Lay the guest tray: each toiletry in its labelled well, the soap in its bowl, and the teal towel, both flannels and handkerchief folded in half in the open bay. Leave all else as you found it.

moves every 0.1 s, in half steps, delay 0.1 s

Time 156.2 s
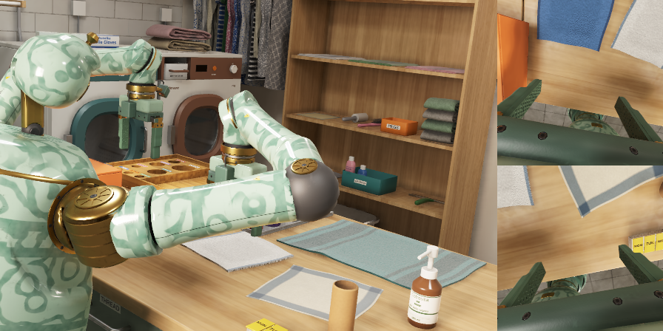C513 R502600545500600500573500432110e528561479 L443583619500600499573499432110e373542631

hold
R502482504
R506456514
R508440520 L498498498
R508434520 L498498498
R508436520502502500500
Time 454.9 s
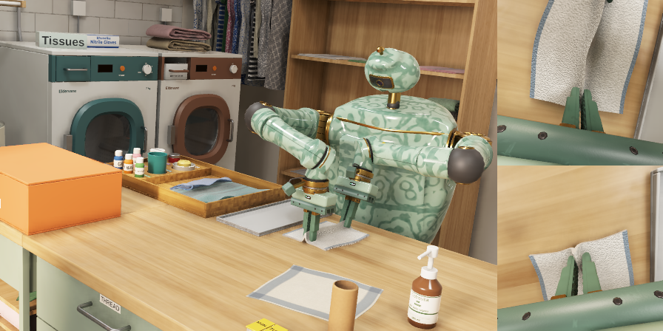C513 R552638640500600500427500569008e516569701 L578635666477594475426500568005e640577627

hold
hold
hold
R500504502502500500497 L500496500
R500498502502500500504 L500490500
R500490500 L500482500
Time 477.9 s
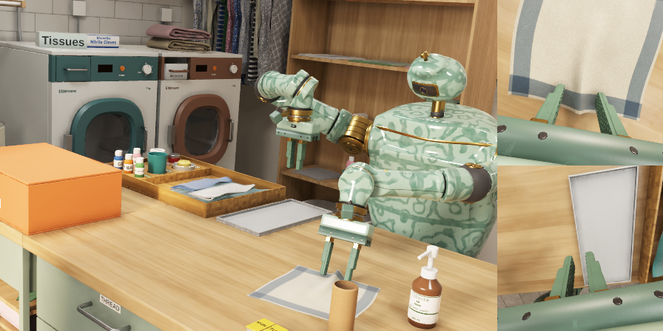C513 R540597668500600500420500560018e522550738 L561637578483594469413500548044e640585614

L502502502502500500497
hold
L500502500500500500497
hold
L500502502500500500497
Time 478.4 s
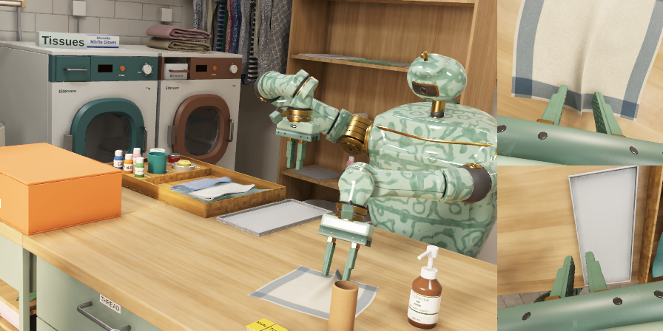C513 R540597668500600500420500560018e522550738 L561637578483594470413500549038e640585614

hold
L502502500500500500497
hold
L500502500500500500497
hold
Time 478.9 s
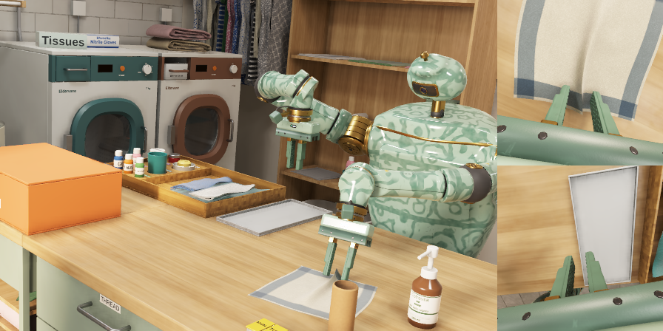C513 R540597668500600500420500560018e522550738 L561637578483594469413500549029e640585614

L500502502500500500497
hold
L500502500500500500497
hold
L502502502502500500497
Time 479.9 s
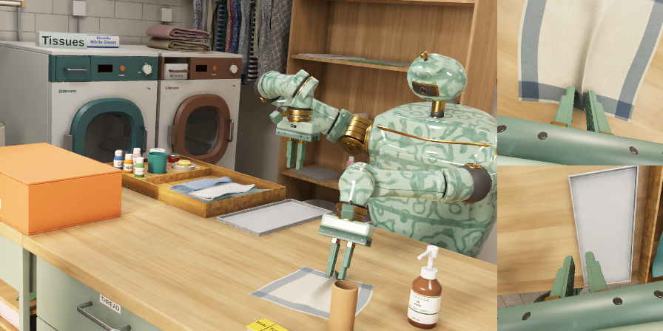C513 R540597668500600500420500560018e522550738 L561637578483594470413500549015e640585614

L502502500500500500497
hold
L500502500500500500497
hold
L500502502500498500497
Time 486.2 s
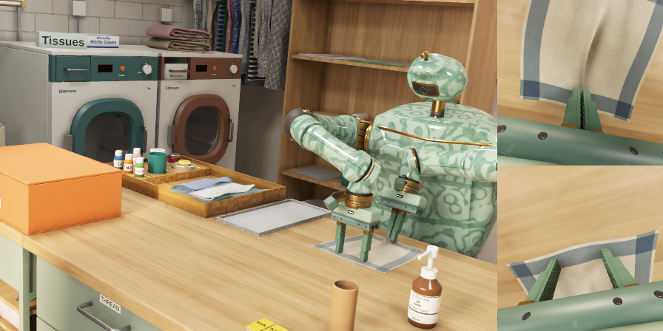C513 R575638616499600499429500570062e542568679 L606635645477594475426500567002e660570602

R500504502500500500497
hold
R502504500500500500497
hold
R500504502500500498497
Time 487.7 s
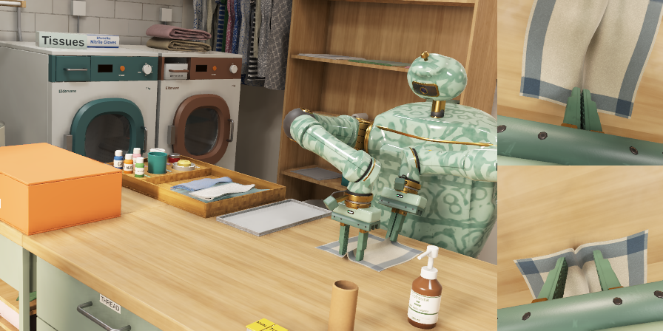C513 R575638616500600499429500570039e542568679 L606635645477594475426500567002e660570602

L500500500
R502504502502500500497
hold
R500504500500500500497
hold
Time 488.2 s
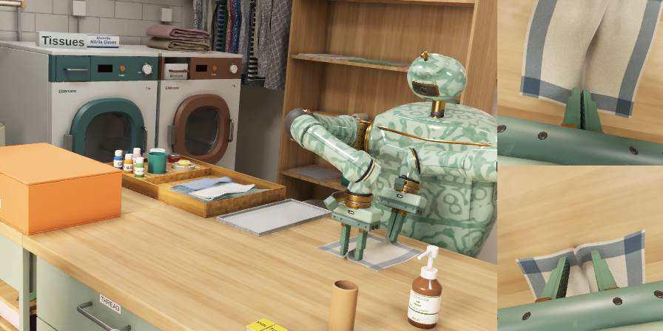C513 R575638616499600500429500570030e543568679 L606635645477594475426500567002e659570602

R500504502500500500497
hold
R500504502500500498497
hold
R500504502500500500497
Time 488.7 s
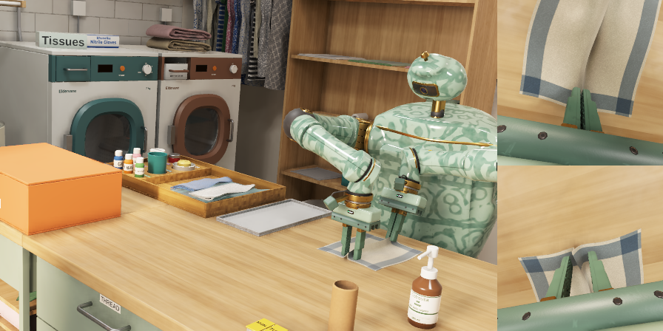C513 R575638616500600499429500570025e542568679 L606635645477594475426500567002e659570602

hold
R502504500502500500497
hold
R500504502500500500497
hold
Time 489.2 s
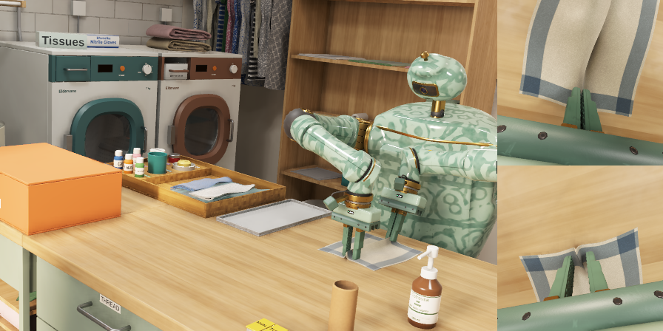C513 R575638616499600500429500570017e543568679 L606635645477594475426500567002e659570602

R500504502500498500497
hold
R500504502500500500497
hold
R500504502500500500497
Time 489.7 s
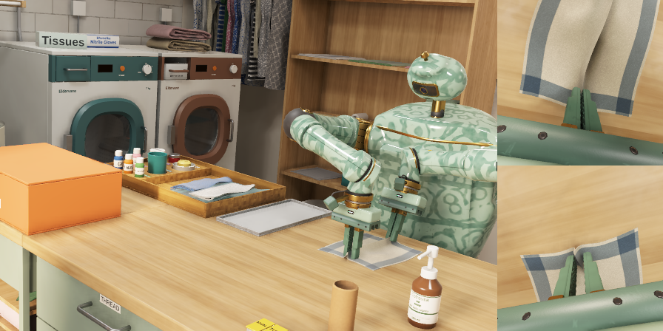C513 R575638616499600499429500570012e542568679 L606635645477594475426500567002e659570602

hold
R500504502502500500497
hold
hold
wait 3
R500500502500500500497 L500496500
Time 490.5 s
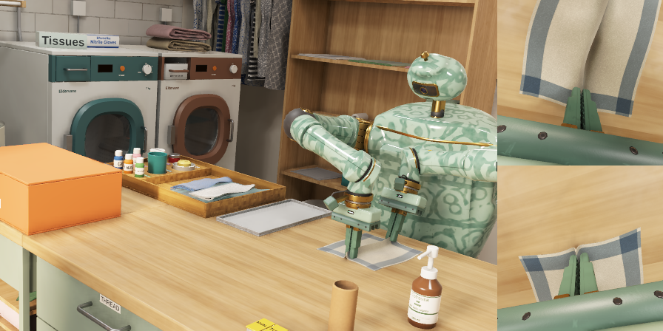C513 R575638616499600500429500570003e542568679 L606635645477594475426500567002e659570602

R502496502 L500490502
R502488502500500498500 L500484502
R502480500500500498504 L500478502e502488502
R500472500 L500472500e504484502
R500466500 L500466500e506478502
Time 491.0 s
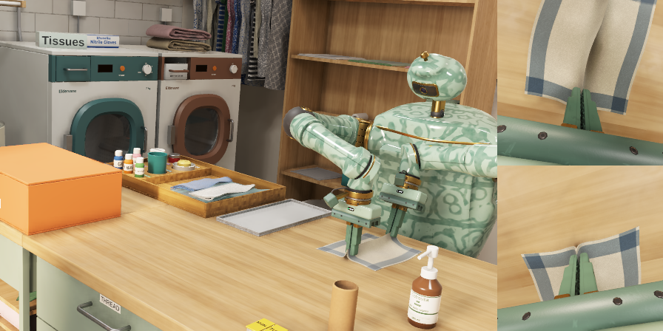C513 R575636616500600499429501570002e542567679 L606632645477594475426500568002e660568602

R500460502502500500500 L502460500e508472504
R500454502 L502456502e508466506
R502448502 L500454502e508466506
R502446502 L500454500e508468508
R502446502 L500456500e510470506
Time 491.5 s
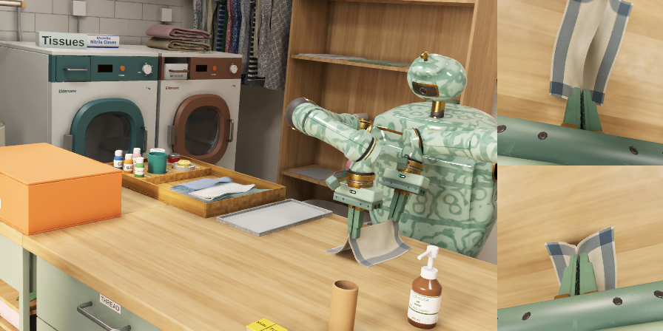C513 R575624616500600500429500570002e543561680 L606621645477594475426500568002e662561603

R500450502 L500460502e508470508
R496458504500502500500 L496462504500504500500e504480506
R492460506500506500500 L490464508500508500500
R482464514500506500500 L482468512500508500500
R470464520500506500500 L472468518500508500500
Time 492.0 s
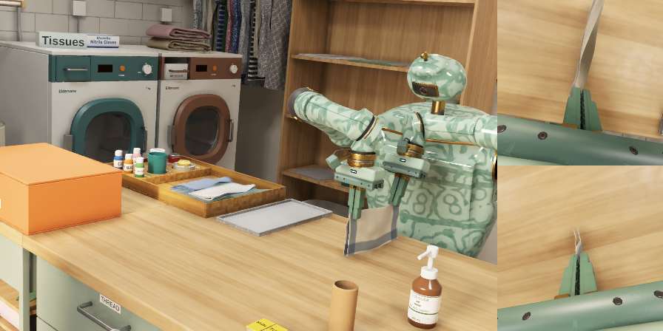C513 R574612616500600500430500572002e544554682 L604611646476594476429500570002e664554604

R458466530500508500500 L462468526500510500500
R450468536500508500500 L454468530500510500500
R442470540500508500500 L448470534500508500500
R436470543502508500500 L444472538498508500500e452494534
R430470549502506500500 L438474541498510500500
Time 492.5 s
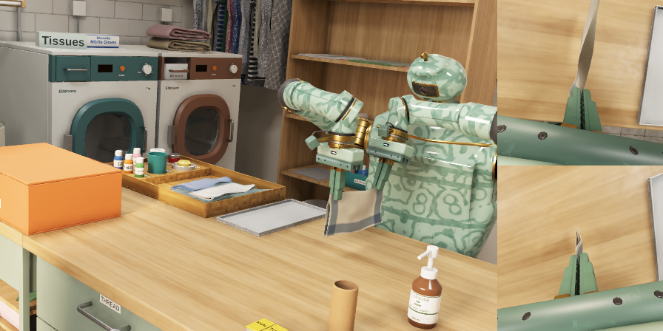C513 R561604625500600500435500576002e538550692 L593602653475594478434500575002e656550611

R426474551500506500500 L436474541500510502500
R436482543500506500500 L446480534500508502500
R454486532 L460486526
R478492516502502502500 L480492514500502502500
hold
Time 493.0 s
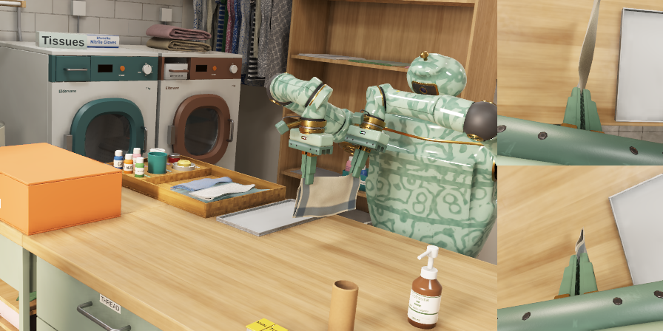C513 R545599635501600500439501579002e530547706 L579597661474594479439500579002e644549621

hold
hold
hold
hold
hold
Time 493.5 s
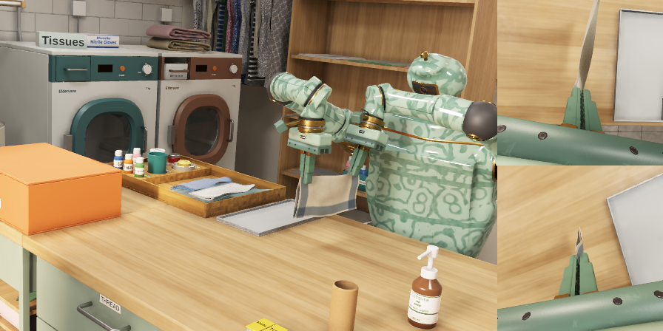C513 R545599635500600501439500579002e530547706 L579597661473594479439500579002e643549622

hold
hold
hold
hold
hold
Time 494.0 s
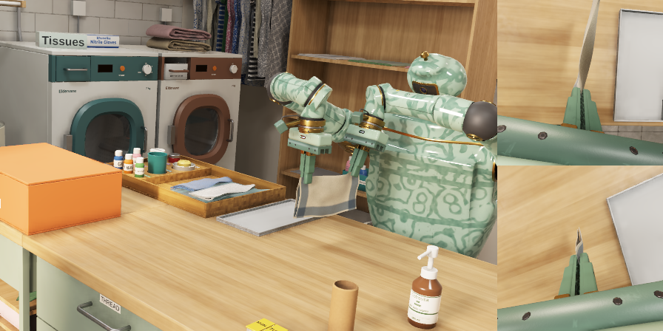C513 R545599635500600501439500579002e530547706 L579597661473594479439500579002e643549622

hold
hold
hold
hold
hold
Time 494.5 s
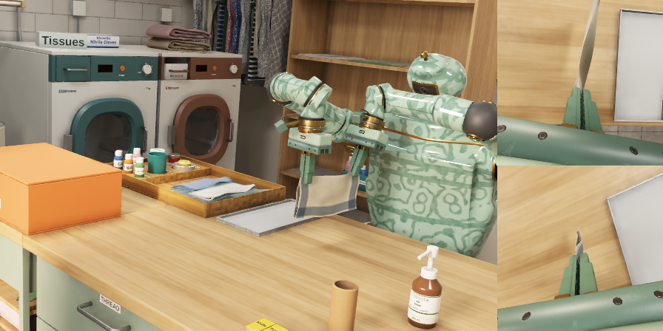C513 R545599635500600501439500579002e530547706 L579597661473594479439500579002e643549622

hold
B500498500
B499495501
B497491502
B496488502
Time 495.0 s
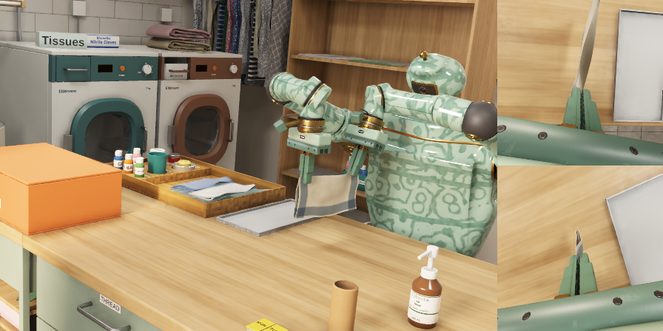C513 R544599636500600501439500579002e530547707 L578597662473594479439500579002e643549622

R500498504 B495484502
B494480503
B493476504
B492473505
B492469505
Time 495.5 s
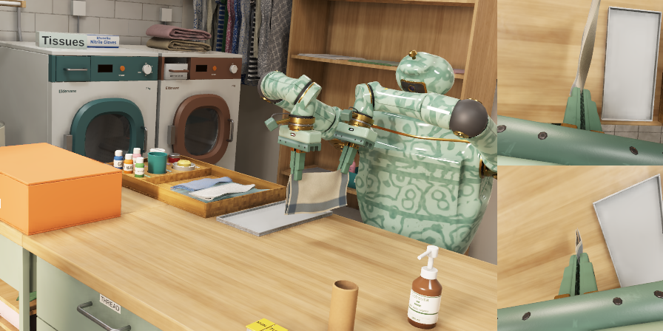C513 R539599643500600501438500578002e524547713 L572597669473594479438500579002e638549629

B491466506
B490463506
B488461506
B488458507
B487455508
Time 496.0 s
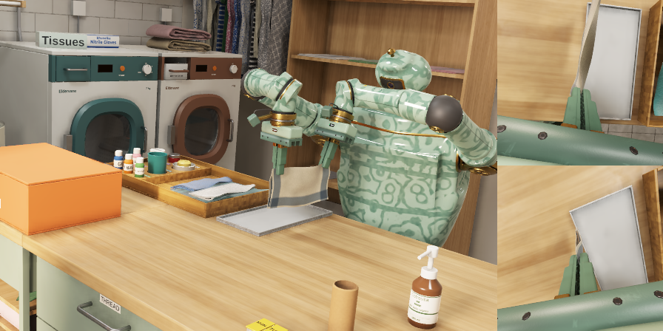C513 R527599655500600501436500577002e511547724 L560597682474594478436500577002e627549643

B487453508
B486451508
B486449508
B485448509
B485447509
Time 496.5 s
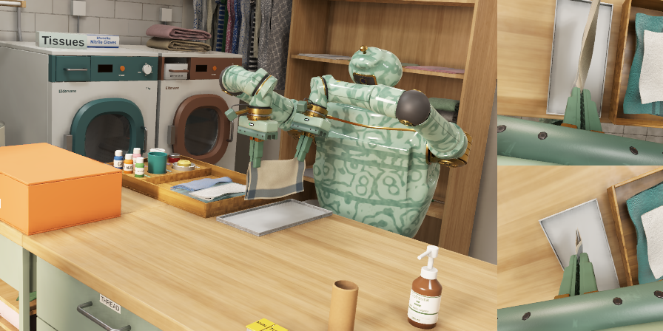C513 R512599671500600501434500575002e494547739 L544597699474594478434500575002e612549662

B485446509
B484444509
B484444509
B484444509
B484444509
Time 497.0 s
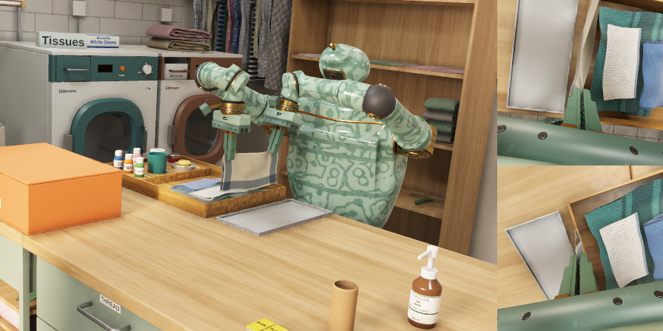C513 R494599689500600501432500573002e474547756 L525597718475594477432500573002e595549683

B485445509
B485445509
B485446509
B485447509
B485449509
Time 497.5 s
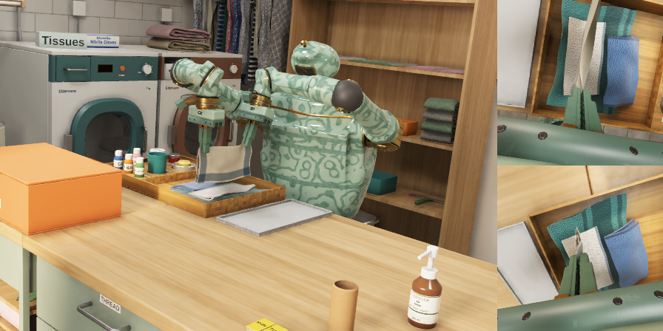C513 R475599706500600501429500571002e453547773 L505597736476594476429500571002e576549703

B486451508
B486452507
B487454507
B488457507
B489459507
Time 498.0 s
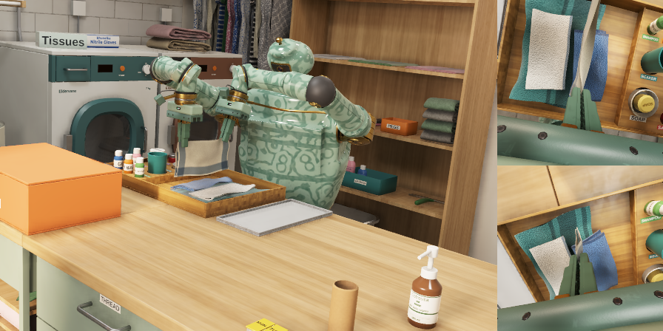C513 R458599721500600501427500569002e434547787 L487597752477594475427500569002e559549721

B489462507
B490466506
B491469505
B492472504
B493475504
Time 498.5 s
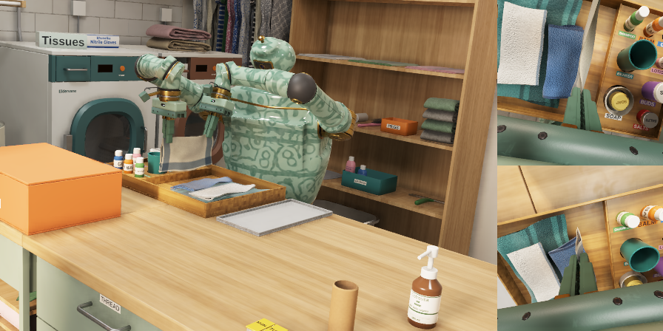C513 R446599731500600501426500567002e419547797 L474597762477594475426500567002e546549734

B494479503
B495482503
B496486503
B497490502
B498494501
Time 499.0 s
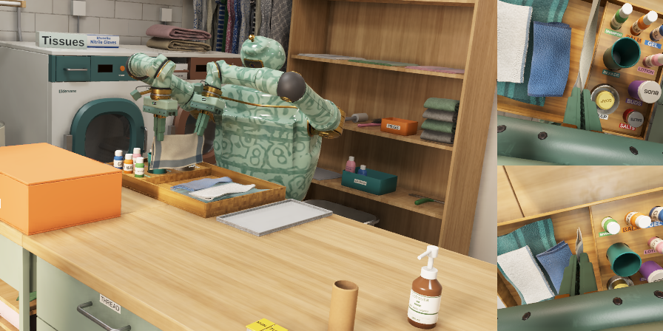C513 R439599736500600501425500566002e411547802 L467597768477594474425500566002e539549741

hold
hold
hold
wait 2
R500500502 L500500502
R498510502 L500512502
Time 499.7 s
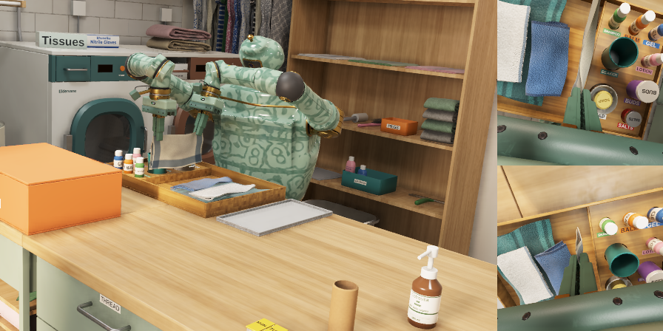C513 R438599737500600501425500566002e410547803 L466597769477594474425500566002e538549742

R496524504 L498524504
R496536504 L496536506
R496540504 L496540506
R498538504500500502500 L498540504502500502500
R500534502502500504500 L500536502
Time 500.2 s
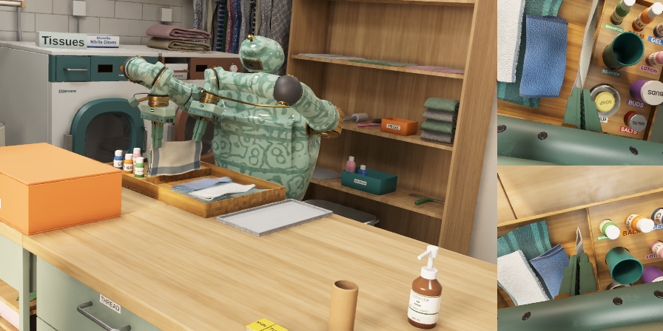C513 R437606737500600501425500566002e408550803 L466604769477594474425500566002e536552741

R502530498504500506500 L504530500504500506500
R506528496506500508500 L506528498506500508500e512538476
R508524494508500510500 L508526494510500510500
R510522492508500510500 L508522492510500510500
R512520492508500510500 L510518492508500510500
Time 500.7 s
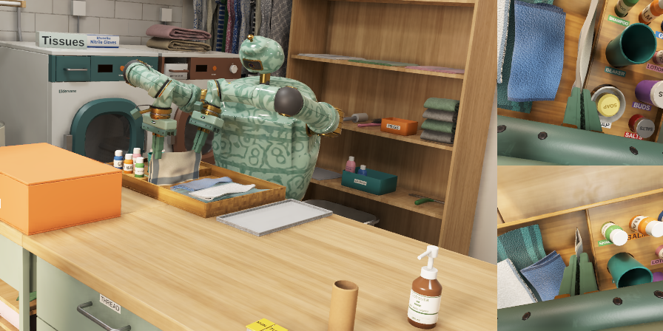C513 R438614737494600505425493566002e410553799 L466613769472594479425493566002e538561736

R514518490508500512500 L512518492508500510500
R516516488510500512500 L516516488510500510500
R516514486510500510500 L518516486510500510500
R516514486510500510500 L516516486510500512500
R516514488508500512500 L516516488510500512500
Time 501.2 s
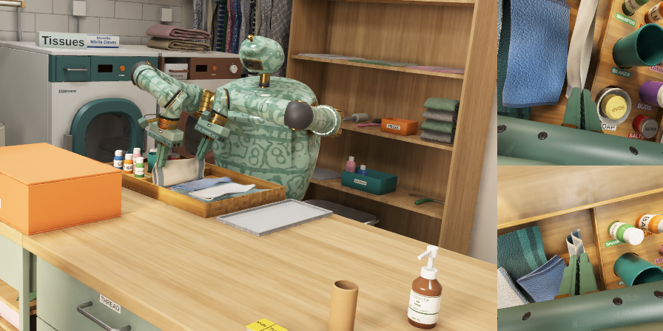C513 R442619733485598513426480565002e418553791 L470618766464592486426481565002e546570729

R518516486510500512500 L516514488510500512500
R518514486510500512500 L516514486510500510500
R516514486510500512500 L516512486510500510500
R516512488510498512500 L516512488512500512500
R516512488510500510500 L516512488510500512500
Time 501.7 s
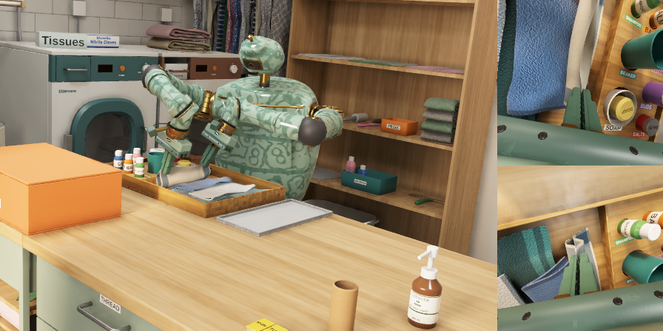C513 R446623730475594522429466562002e429555782 L474622762455589494429468562002e557580724

R516510488508500510500 L516512486510500512500
R514510488508500510500 L516510488510500512500
R514510488508500512500 L516510488510500510500
R514510488510500512500 L514508488508500510500
R514508490510500510500 L512508488508500510500
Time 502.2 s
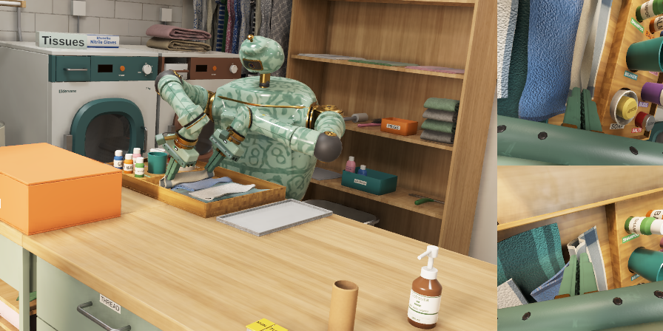C513 R450626726466589530433455559002e442558775 L478625758445584502433455559002e570591723

R512504492506500508500 L510506492508500508500
R508502494504498506500 L508504496506500506500
R504502498 L504502500504500504500
hold
hold
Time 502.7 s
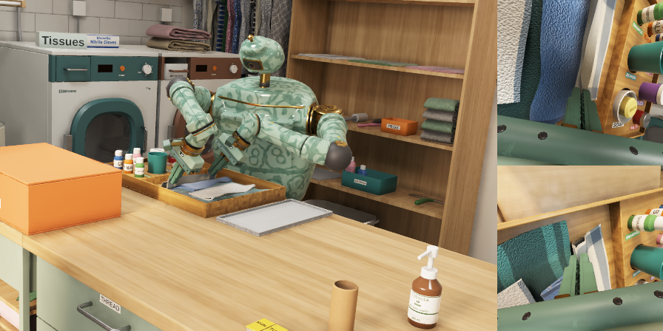C513 R452628724460585535436447556002e451561771 L481627756440580507436447556002e577597723

R500498502 L500498500
hold
R504498498502502502500 L504498498502500502500
R506500494504502506500 L508498494504500504500
R508500492506502506500 L510498492504500506500
